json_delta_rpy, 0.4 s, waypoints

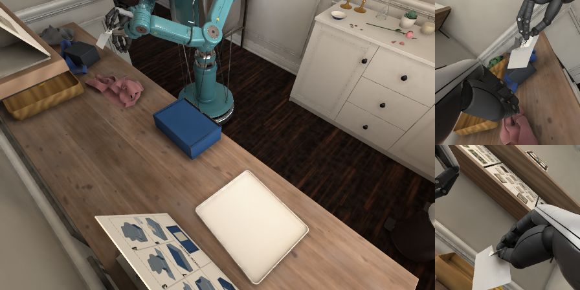R 538 -101 979, 88 10 -47, 46 6 88, 0, tips 13 44 122, 21 49 124, 4 51 123. L 590 85 967, 9 -24 -97, -34 91 -26, 0, tips 15 -41 125, 21 -52 126, 4 -51 125. Base. Camera 1022 1070 1575, -45 -40 -80, -69 72 3

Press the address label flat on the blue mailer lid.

{"right": {"position": {"x": 16.7, "y": 65.0, "z": 8.0}, "rotation": {"roll": 0.7, "pitch": -1.7, "yaw": -6.2}, "thumb": {"thumb_x": 11.3, "thumb_y": 16.0, "thumb_z": -7.0}, "index": {"index_x": -0.4, "index_y": -10.7, "index_z": -5.1}, "middle": {"middle_x": 0.7, "middle_y": -5.3, "middle_z": -2.8}}, "left": {"position": {"x": -0.1, "y": 0.2, "z": -0.3}, "thumb": {"thumb_x": 3.8, "thumb_y": -32.1, "thumb_z": -15.8}, "index": {"index_x": -3.1, "index_y": 22.2, "index_z": -10.8}, "middle": {"middle_x": 1.0, "middle_y": 10.2, "middle_z": -5.6}}}
